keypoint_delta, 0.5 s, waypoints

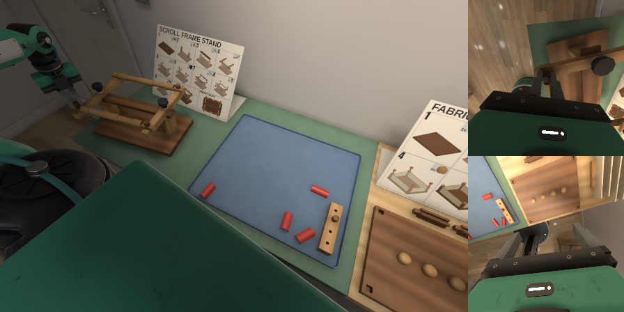R 501 262 63, 0 100 0, 80 0 -60, 110. L -545 471 584, -2 100 -2, 70 2 71, 16. Base. Head 37 53. Camera 650, 0 80 60, 100 0 0

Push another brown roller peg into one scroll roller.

R500500499501500501501501501 L500504499490499489512500512 B500500500 E499500
